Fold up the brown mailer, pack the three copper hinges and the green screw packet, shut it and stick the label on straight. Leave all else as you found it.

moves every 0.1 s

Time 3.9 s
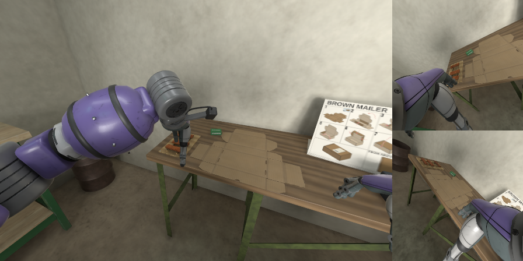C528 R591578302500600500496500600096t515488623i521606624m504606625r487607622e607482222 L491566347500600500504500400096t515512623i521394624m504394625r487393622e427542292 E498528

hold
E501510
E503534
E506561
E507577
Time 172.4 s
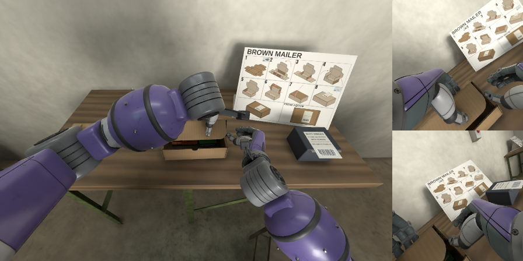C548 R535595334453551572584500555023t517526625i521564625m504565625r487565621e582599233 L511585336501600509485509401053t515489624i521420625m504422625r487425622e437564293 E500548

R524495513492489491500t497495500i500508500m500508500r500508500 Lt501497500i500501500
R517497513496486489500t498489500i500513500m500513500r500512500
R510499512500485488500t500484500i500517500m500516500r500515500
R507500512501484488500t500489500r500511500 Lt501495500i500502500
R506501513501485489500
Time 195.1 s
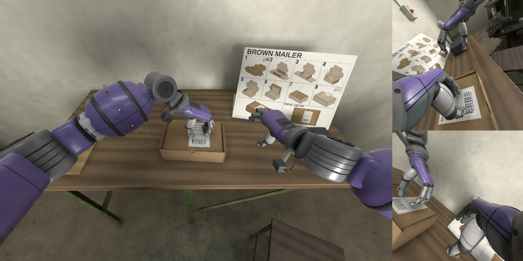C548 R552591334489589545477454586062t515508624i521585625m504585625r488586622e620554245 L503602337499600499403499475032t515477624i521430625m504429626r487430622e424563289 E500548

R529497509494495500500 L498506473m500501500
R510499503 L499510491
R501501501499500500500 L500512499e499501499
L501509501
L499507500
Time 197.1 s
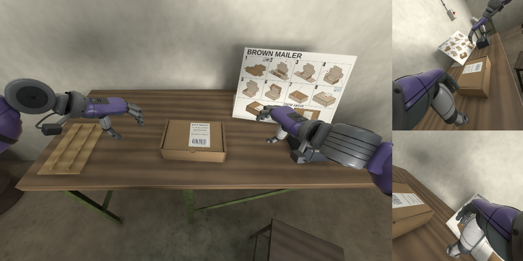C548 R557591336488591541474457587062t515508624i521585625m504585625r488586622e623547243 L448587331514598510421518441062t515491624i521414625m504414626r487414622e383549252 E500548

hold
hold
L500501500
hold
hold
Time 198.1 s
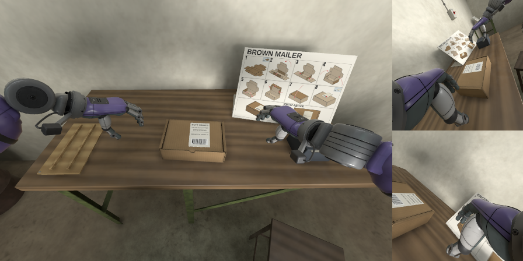C548 R557591336488591541474458587062t515508624i521585625m504585625r488586622e623547243 L448587331514598510421517441062t515491624i521414625m504414626r487414622e382549251 E500548

done
